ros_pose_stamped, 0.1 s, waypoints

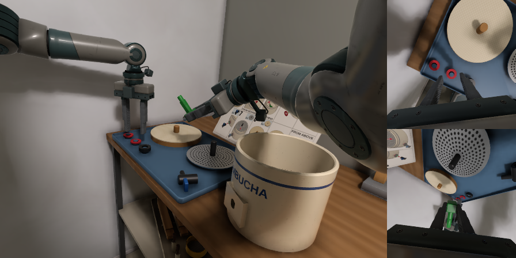R 622 317 163, -4 85 -53, -93 -23 -29, 29. L 530 523 65, 0 0 -100, 53 -85 0, 53. Base. Camera 174 -165 355, 64 68 -35, 74 -67 6
right_pose: {position: {x: 0.6216, y: 0.3170, z: 0.1629}, orientation: {x: -0.730, y: 0.483, z: 0.287, w: 0.390}}
right_gripper: {position: 0.0291}
left_pose: {position: {x: 0.5301, y: 0.5232, z: 0.0652}, orientation: {x: 0.961, y: 0.275, z: 0.000, w: 0.000}}
left_gripper: {position: 0.0529}
base: {forward: 0.0000, left: 0.0000, turn_left: 0.000}

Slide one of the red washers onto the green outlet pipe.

right_pose: {position: {x: 0.6216, y: 0.3169, z: 0.1630}, orientation: {x: -0.734, y: 0.477, z: 0.285, w: 0.390}}
right_gripper: {position: 0.0191}
left_pose: {position: {x: 0.5310, y: 0.5235, z: 0.0268}, orientation: {x: 0.962, y: 0.274, z: 0.000, w: 0.001}}
base: {forward: 0.0002, left: -0.0005, turn_left: 0.001}
